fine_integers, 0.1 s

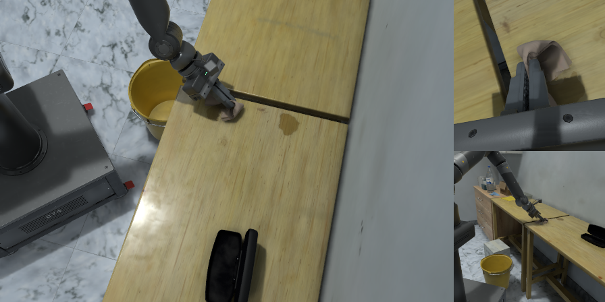R 584 -396 709, 41 -61 -68, -82 -57 1, 3. Camera 271 -885 1700, 22 34 -91, 86 -50 2
58409,-39616,70856,22795,-11900,9956,346

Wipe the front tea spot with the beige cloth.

59548,-39568,70828,22778,-11911,10023,7
